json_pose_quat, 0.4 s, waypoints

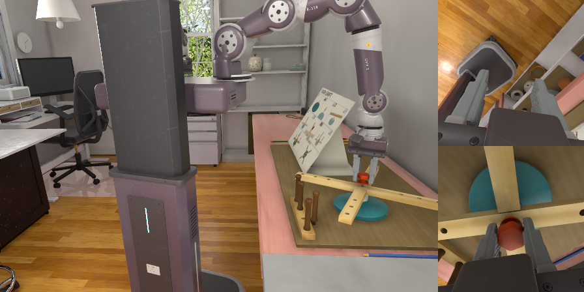R 52 -583 113, -1 0 -100, -22 -97 0, 31. L 442 189 313, 0 0 -100, 64 -76 0, 56. Base. Camera -829 -474 472, 89 34 -30, 35 -94 -4
{"right": {"position": [0.052, -0.583, 0.113], "rotation": [0.000, -0.994, 0.113, 0.004], "gripper": 0.031}, "left": {"position": [0.442, 0.189, 0.313], "rotation": [0.001, 0.939, 0.343, -0.001], "gripper": 0.056}, "base": [0.000, 0.000, 0.000]}

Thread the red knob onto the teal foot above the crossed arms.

{"right": {"position": [0.052, -0.583, 0.104], "rotation": [0.000, -0.977, 0.213, 0.005], "gripper": 0.025}}
